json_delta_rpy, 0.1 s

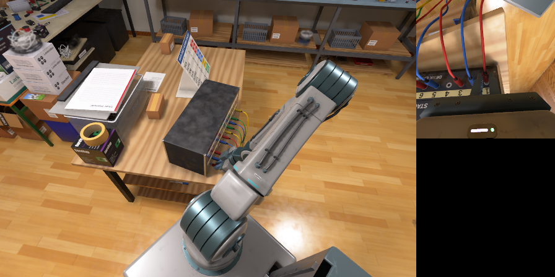R 288 -264 809, 53 23 -81, -40 92 0, 13. Base. Head -44 52. Camera -23 97 1614, 44 -43 -79, -70 -72 0

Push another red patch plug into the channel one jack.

{"arm": {"grip": 0.00}}
